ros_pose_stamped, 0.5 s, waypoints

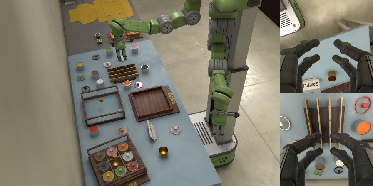R 562 -196 156, 0 0 -100, 0 100 0, 16, tips 18 -16 146, 18 15 146, -18 15 146, -18 -15 146. L 220 561 175, 0 0 -100, 34 94 0, 27, tips 18 22 147, 18 -21 147, -18 -21 147, -18 21 147. Base. Camera 732 1426 1408, -12 -70 -70, -97 23 -7
right_pose: {position: {x: 0.5617, y: -0.1955, z: 0.1556}, orientation: {x: 0.000, y: -1.000, z: 0.000, w: 0.001}}
right_gripper: {position: 0.0157}
right_thumb: {thumb_x: 0.0184, thumb_y: -0.0163, thumb_z: 0.1465}
right_index: {index_x: 0.0184, index_y: 0.0154, index_z: 0.1463}
right_middle: {middle_x: -0.0184, middle_y: 0.0154, middle_z: 0.1463}
right_ring: {ring_x: -0.0184, ring_y: -0.0154, ring_z: 0.1463}
left_pose: {position: {x: 0.2205, y: 0.5613, z: 0.1753}, orientation: {x: -0.175, y: -0.985, z: 0.000, w: 0.001}}
left_gripper: {position: 0.0270}
left_thumb: {thumb_x: 0.0184, thumb_y: 0.0216, thumb_z: 0.1466}
left_index: {index_x: 0.0184, index_y: -0.0214, index_z: 0.1468}
left_middle: {middle_x: -0.0184, middle_y: -0.0214, middle_z: 0.1468}
left_ring: {ring_x: -0.0184, ring_y: 0.0213, ring_z: 0.1465}
base: {forward: 0.0000, left: 0.0000, turn_left: 0.000}

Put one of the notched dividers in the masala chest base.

right_pose: {position: {x: 0.5642, y: -0.1813, z: 0.0675}, orientation: {x: 0.010, y: -1.000, z: -0.001, w: 0.000}}
right_index: {index_x: 0.0184, index_y: 0.0158, index_z: 0.1464}
right_middle: {middle_x: -0.0184, middle_y: 0.0158, middle_z: 0.1464}
right_ring: {ring_x: -0.0184, ring_y: -0.0158, ring_z: 0.1464}
left_pose: {position: {x: 0.2196, y: 0.5615, z: 0.1754}, orientation: {x: -0.175, y: -0.985, z: 0.000, w: 0.001}}
left_gripper: {position: 0.0271}
left_thumb: {thumb_x: 0.0184, thumb_y: 0.0218, thumb_z: 0.1473}
left_index: {index_x: 0.0184, index_y: -0.0218, index_z: 0.1469}
left_middle: {middle_x: -0.0184, middle_y: -0.0218, middle_z: 0.1469}
left_ring: {ring_x: -0.0184, ring_y: 0.0219, ring_z: 0.1468}
base: {forward: -0.0003, left: 0.0000, turn_left: 0.000}
